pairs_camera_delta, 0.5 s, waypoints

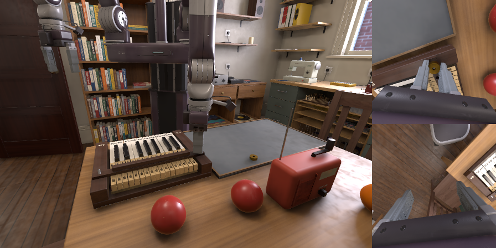R -448 -203 631, -1 93 37, 96 11 -25, 94. L 38 70 535, -1 93 37, -13 36 -92, 24. Base. Camera 341, 1 -93 -36

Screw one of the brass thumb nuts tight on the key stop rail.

R: position x=+0 y=+0 z=+0 rotation rx=-0.1 ry=+0.0 rz=+0.0 | L: position x=+0 y=-4 z=-1 rotation rx=+0.2 ry=-10.2 rz=-4.0 grip=+15 | base forward=+0 left=+0 turn_left=+0.0
